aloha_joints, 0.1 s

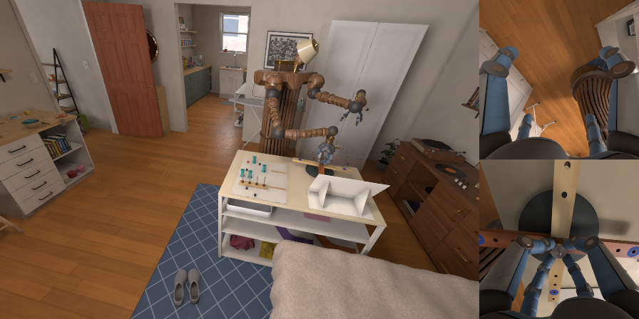R joints 24 61 -81 95 62 -101 146, 635 -5 911, 0 0 -100, 17 -98 0, 29, tips 0 -25 179, 24 1 179, -1 24 179, -25 0 179. L joints 6 87 85 126 -91 -95 30, 250 666 1079, 0 0 -100, 95 -31 0, 195, tips 0 110 179, 110 0 179, 0 -110 179, -110 0 179. Torso joints 354. Base. Camera 1700 -1247 1790, -78 34 -53, 37 93 6
[0.113, 1.515, 1.481, 2.196, -1.590, -1.663, 0.520, 1.00, 0.000, 0.110, 0.179, 0.110, 0.000, 0.179, 0.000, -0.110, 0.179, -0.110, 0.000, 0.179, 0.421, 1.067, -1.411, 1.663, 1.089, -1.764, 2.554, 0.15, 0.000, -0.025, 0.179, 0.024, 0.001, 0.179, -0.001, 0.024, 0.179, -0.025, 0.000, 0.179, 0.354, 0.000, 0.000, 0.000]

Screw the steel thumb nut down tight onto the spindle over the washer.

[0.113, 1.515, 1.481, 2.195, -1.590, -1.663, 0.520, 1.00, 0.000, 0.110, 0.179, 0.110, 0.000, 0.179, 0.000, -0.110, 0.179, -0.110, 0.000, 0.179, 0.428, 1.102, -1.449, 1.666, 1.121, -1.729, 2.304, 0.18, 0.000, -0.027, 0.179, 0.026, 0.001, 0.179, -0.001, 0.028, 0.178, -0.028, 0.001, 0.178, 0.354, 0.000, 0.000, 0.000]
